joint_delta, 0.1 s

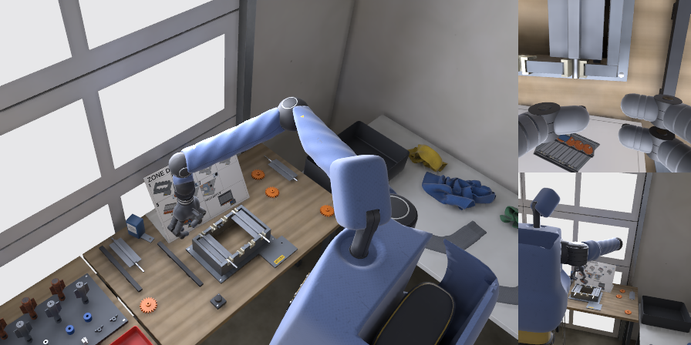R joints 86 29 -108 92 -72 -4 68, 782 -139 101, -1 -2 -100, 10 99 -2, 26, tips 0 -25 159, 15 23 160, -15 24 160. Torso joints 899. Base. Camera -164 689 1736, 42 -55 -72, -76 -64 5

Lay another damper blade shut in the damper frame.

R498450499439510517492501t500500500i500500500m500500500 T498 B500500500
